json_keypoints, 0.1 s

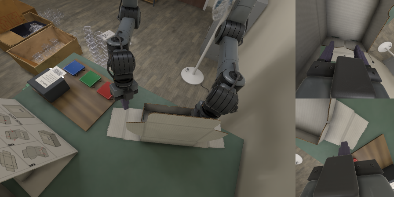R 500 -199 934, 21 2 -98, 60 -80 11, 0. L 538 107 919, -2 1 -100, -100 -3 2, 65. Base. Camera 770 -116 1457, -52 2 -85, -10 99 8
{"right": {"points": [474.2, -201.5, 1051.5, 494.1, -191.2, 933.2, 506.0, -207.1, 935.5]}, "left": {"points": [540.4, 105.9, 1038.8, 495.8, 106.0, 919.4, 581.1, 108.3, 918.1]}, "base": [0.0, 0.0, 0.000]}

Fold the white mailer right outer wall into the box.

{"right": {"points": [484.6, -224.5, 1040.5, 505.9, -214.1, 922.4, 515.2, -231.8, 924.2]}, "left": {"points": [540.7, 107.0, 1025.7, 492.8, 106.5, 907.5, 579.4, 108.4, 904.2]}}
